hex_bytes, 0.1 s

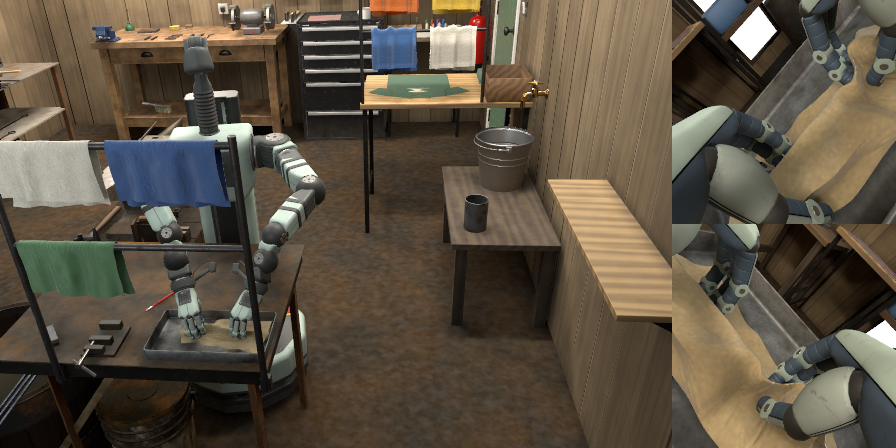R -404 977 1244, 22 98 -4, 15 -7 -99, 11, tips 14 30 103, 17 50 104, 3 56 105, -10 62 102. L -304 981 1237, -19 98 2, 35 5 94, 39, tips 15 -3 104, 18 -55 105, 3 -54 106, -11 -48 102. Base. Camera 1724, -2 47 88, 100 4 0

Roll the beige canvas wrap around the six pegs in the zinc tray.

800800800800800800FEA8008008008008008007FF7F37F9800800800800800800800800800B5A800800800800800800800800800800800800800800800
